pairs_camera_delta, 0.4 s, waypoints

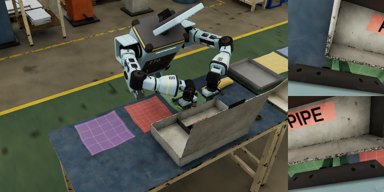R 273 110 1929, 1 79 61, -85 32 -41, 19. L 435 51 2004, 2 79 61, -86 32 -39, 19. Base. Camera 1272, -1 -80 -61

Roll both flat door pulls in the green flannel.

R: position x=+3 y=+1 z=+2 rotation rx=+0.0 ry=+0.0 rz=-0.1 grip=-10 | L: position x=-3 y=+2 z=+0 rotation rx=+0.0 ry=-0.1 rz=+0.1 grip=-9 | base forward=+0 left=+0 turn_left=+0.0
